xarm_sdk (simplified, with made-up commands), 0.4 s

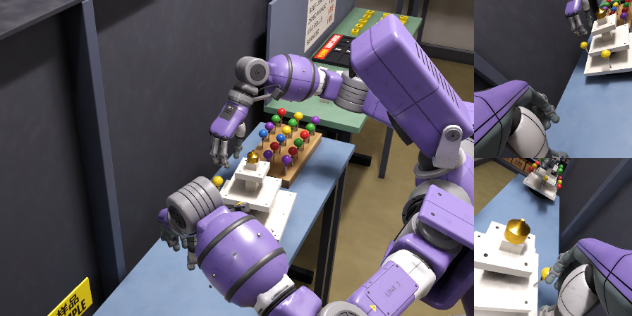R 598 -42 158, -3 -1 -100, 25 97 -2, 31, tips 15 24 124, 24 69 126, 6 70 126, -10 40 66. L 489 360 216, 0 0 -100, -77 64 0, 42, tips 15 -18 124, 24 -75 126, 6 -75 126, -10 -41 66. Camera 50 1063 980, 36 -75 -55, -90 -44 2
right.set_servo_cartesian([598.5, -41.8, 158.2, -178.8, -1.5, 165.3])
right.set_gripper_position(274)
right.move_thumb(14.6, 23.7, 124.4)
right.move_index(24.2, 69.3, 125.5)
right.move_middle(5.9, 69.9, 125.6)
right.move_ring(-10.0, 40.2, 65.8)
left.set_servo_cartesian([489.4, 359.6, 215.7, 180.0, -0.1, -130.0])
left.set_gripper_position(369)
left.move_thumb(14.9, -18.3, 124.4)
left.move_index(23.7, -75.2, 125.6)
left.move_middle(6.0, -74.9, 125.5)
left.move_ring(-9.9, -40.6, 65.6)

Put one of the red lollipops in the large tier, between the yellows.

right.set_servo_cartesian([588.9, -115.9, 151.7, -179.1, -1.0, 147.8])
right.set_gripper_position(245)
right.move_thumb(14.6, 25.7, 124.4)
right.move_index(23.2, 68.3, 125.5)
right.move_middle(5.9, 68.9, 125.6)
right.move_ring(-10.0, 40.2, 65.9)
left.set_servo_cartesian([489.3, 360.0, 215.6, 180.0, -0.1, -130.0])
left.set_gripper_position(373)
left.move_thumb(14.8, -17.9, 124.5)
left.move_index(23.8, -75.6, 125.5)
left.move_middle(5.9, -74.9, 125.5)
left.move_ring(-9.9, -41.0, 65.4)
